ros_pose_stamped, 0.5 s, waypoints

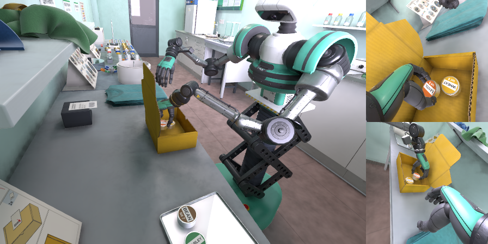R 489 -254 931, 5 7 -100, 61 78 9, 62, tips 15 8 124, 21 85 126, 4 85 125, -13 86 122, -27 88 109. L 572 -27 832, 8 -6 -99, -73 67 -10, 44, tips 16 -14 124, 24 -72 126, 6 -73 125, -10 -43 56, -22 -42 51. Base. Camera 733 662 1244, -31 -81 -50, -95 32 7
right_pose: {position: {x: 0.4888, y: -0.2537, z: 0.9313}, orientation: {x: 0.325, y: 0.945, z: 0.042, w: 0.014}}
right_gripper: {position: 0.0621}
right_thumb: {thumb_x: 0.0148, thumb_y: 0.0082, thumb_z: 0.1245}
right_index: {index_x: 0.0213, index_y: 0.0851, index_z: 0.1259}
right_middle: {middle_x: 0.0045, middle_y: 0.0855, middle_z: 0.1254}
right_ring: {ring_x: -0.0127, ring_y: 0.0859, ring_z: 0.1216}
right_little: {little_x: -0.0273, little_y: 0.0878, little_z: 0.1090}
left_pose: {position: {x: 0.5715, y: -0.0265, z: 0.8318}, orientation: {x: -0.401, y: 0.915, z: -0.046, w: 0.024}}
left_gripper: {position: 0.0437}
left_thumb: {thumb_x: 0.0165, thumb_y: -0.0138, thumb_z: 0.1245}
left_index: {index_x: 0.0242, index_y: -0.0724, index_z: 0.1256}
left_middle: {middle_x: 0.0061, middle_y: -0.0725, middle_z: 0.1254}
left_ring: {ring_x: -0.0100, ring_y: -0.0433, ring_z: 0.0558}
left_little: {little_x: -0.0219, little_y: -0.0417, little_z: 0.0510}
base: {forward: 0.0000, left: 0.0000, turn_left: 0.000}

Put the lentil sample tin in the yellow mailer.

right_pose: {position: {x: 0.4887, y: -0.2536, z: 0.9313}, orientation: {x: 0.325, y: 0.945, z: 0.042, w: 0.014}}
right_gripper: {position: 0.0622}
right_thumb: {thumb_x: 0.0150, thumb_y: 0.0087, thumb_z: 0.1245}
right_index: {index_x: 0.0212, index_y: 0.0853, index_z: 0.1259}
right_middle: {middle_x: 0.0045, middle_y: 0.0857, middle_z: 0.1254}
right_ring: {ring_x: -0.0127, ring_y: 0.0861, ring_z: 0.1216}
right_little: {little_x: -0.0273, little_y: 0.0879, little_z: 0.1089}
left_pose: {position: {x: 0.5731, y: -0.0254, z: 0.8023}, orientation: {x: -0.401, y: 0.914, z: -0.046, w: 0.024}}
left_gripper: {position: 0.0285}
left_thumb: {thumb_x: 0.0171, thumb_y: -0.0379, thumb_z: 0.1203}
left_index: {index_x: 0.0219, index_y: -0.0596, index_z: 0.1225}
left_middle: {middle_x: 0.0057, middle_y: -0.0618, middle_z: 0.1220}
left_ring: {ring_x: -0.0101, ring_y: -0.0428, ring_z: 0.0559}
left_little: {little_x: -0.0215, little_y: -0.0417, little_z: 0.0510}
base: {forward: 0.0002, left: -0.0004, turn_left: 0.000}
